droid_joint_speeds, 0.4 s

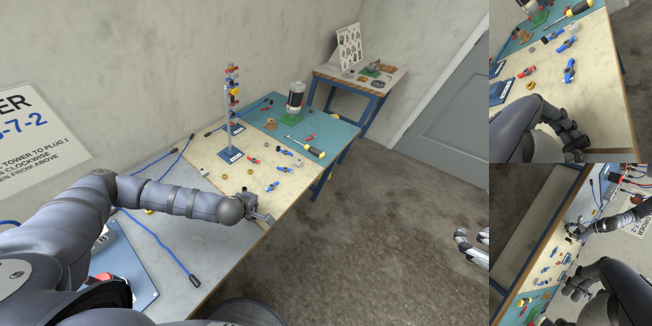R joints -15 39 54 126 104 -95 -127, 375 -390 271, 89 14 -43, -28 92 -28, 29, tips 15 25 124, 24 69 125, 6 69 125, -10 40 66, -21 40 59. L joints 54 38 -94 118 16 -73 89, 439 73 16, -1 -8 -100, -100 9 1, 11, tips 14 -33 124, 24 -58 126, 6 -60 125, -10 -41 58, -21 -40 52. Torso joints 708. Base. Camera 127 19 638, 65 16 -74, 24 -97 0

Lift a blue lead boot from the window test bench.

[0.00, -0.03, -0.04, -0.01, -0.01, 0.01, -0.03, 0.70, 0.000, 0.000, 0.000, 0.000, 0.000, 0.000, 0.000, 0.000, 0.000, 0.000, 0.000, 0.000, 0.000, 0.000, 0.000, 0.07, 0.15, 0.13, 0.15, 0.22, 0.13, -0.07, 1.00, 0.000, 0.000, 0.000, 0.000, 0.000, 0.000, 0.000, 0.000, 0.000, 0.000, -0.002, -0.005, 0.000, 0.000, 0.000, 0.000, 0.000, 0.000, 0.000]
